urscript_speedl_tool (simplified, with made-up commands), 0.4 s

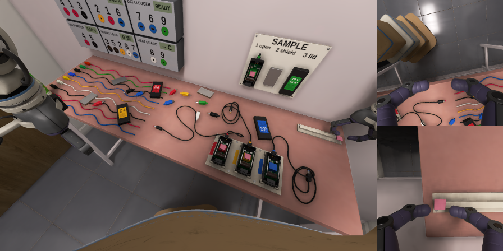R 595 498 305, 0 100 -1, -89 0 45, 27, tips 0 -22 130, 0 21 130. L -261 319 174, 0 100 0, -83 0 56, 32, tips 0 25 130, 0 -24 131. Base. Head -6 54. Camera 526, 0 81 59, 100 0 0

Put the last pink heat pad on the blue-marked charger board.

right: speedl(in_tool([-0.004, 0.000, 0.035, 0.00, 0.00, -0.02]), a=5)
right: rq_move(201)
right: set_thumb([0.000, 0.000, 0.000])
right: set_index([0.000, 0.000, 0.000])
left: speedl(in_tool([0.000, 0.000, 0.000, 0.00, 0.00, 0.00]), a=5)
left: rq_move(191)
left: set_thumb([0.000, 0.000, 0.000])
left: set_index([0.000, 0.000, 0.000])
set_base([0.000, 0.000, 0.000])
set_head([0.00, 0.00])
